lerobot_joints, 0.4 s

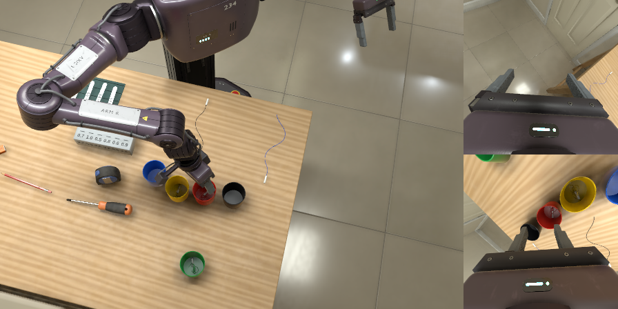R joints 115 61 -118 125 -64 -3 45, 446 -200 935, 26 15 -95, -92 -27 -29, 55. L joints 140 9 88 143 84 5 -52, 292 448 1035, 67 0 -74, 14 -98 12, 110. Torso joints 702. Base. Camera 850 -345 2236, -32 18 -93, 45 89 2
{"right_j1.pos": 114.8, "right_j2.pos": 60.9, "right_j3.pos": -117.9, "right_j4.pos": 125.3, "right_j5.pos": -63.8, "right_j6.pos": -3.2, "right_j7.pos": 45.4, "right_grip.pos": 50, "left_j1.pos": 140.1, "left_j2.pos": 9.3, "left_j3.pos": 88.3, "left_j4.pos": 143.3, "left_j5.pos": 83.9, "left_j6.pos": 5.0, "left_j7.pos": -52.2, "left_grip.pos": 100, "t1.pos": 702.2, "forward.pos": 0.0, "left.pos": 0.0, "turn_left.pos": 0.0}

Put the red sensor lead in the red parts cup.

{"right_j1.pos": 118.0, "right_j2.pos": 81.4, "right_j3.pos": -115.0, "right_j4.pos": 138.4, "right_j5.pos": -57.3, "right_j6.pos": -10.8, "right_j7.pos": 37.2, "right_grip.pos": 100, "left_j1.pos": 140.1, "left_j2.pos": 9.2, "left_j3.pos": 88.4, "left_j4.pos": 143.3, "left_j5.pos": 83.8, "left_j6.pos": 4.9, "left_j7.pos": -52.1, "left_grip.pos": 100, "t1.pos": 702.2, "forward.pos": 0.0, "left.pos": 0.0, "turn_left.pos": 0.0}
